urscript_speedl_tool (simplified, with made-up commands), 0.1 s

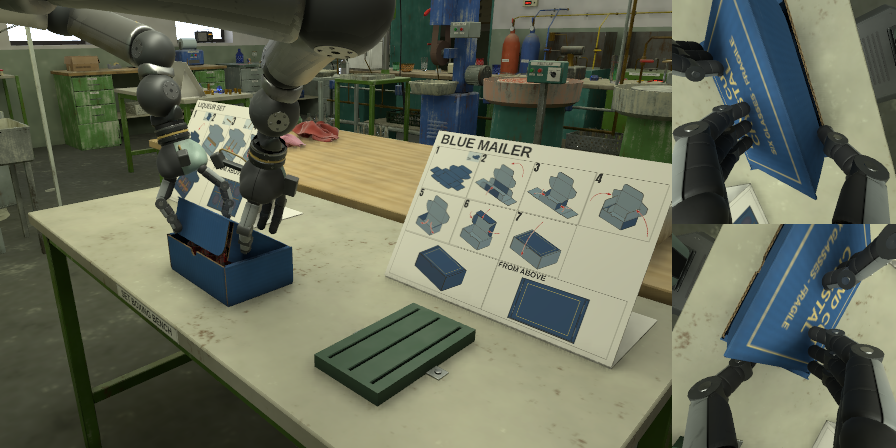R -146 326 879, -22 94 26, 25 -21 95, 56, tips 0 -38 145, 23 36 147, 0 36 146, -23 35 147. L -258 322 956, 27 96 -11, -93 23 -30, 77, tips 0 49 144, 23 -46 146, 0 -46 147, -23 -45 147. Base. Camera 1220, 0 33 94, 100 1 0

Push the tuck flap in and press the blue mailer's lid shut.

right: speedl(in_tool([-0.023, -0.018, -0.033, 0.00, 0.00, 0.00]), a=5)
right: rq_move(143)
right: set_thumb([0.000, 0.000, 0.000])
right: set_index([0.000, 0.000, 0.000])
right: set_middle([0.000, 0.000, 0.000])
right: set_ring([0.000, 0.000, 0.000])
left: speedl(in_tool([0.000, 0.021, 0.027, -0.05, 0.02, 0.00]), a=5)
left: rq_move(103)
left: set_thumb([0.000, 0.000, 0.000])
left: set_index([0.000, 0.000, 0.000])
left: set_middle([0.000, 0.000, 0.000])
left: set_ring([0.000, 0.000, 0.000])
set_base([0.000, 0.000, 0.00])
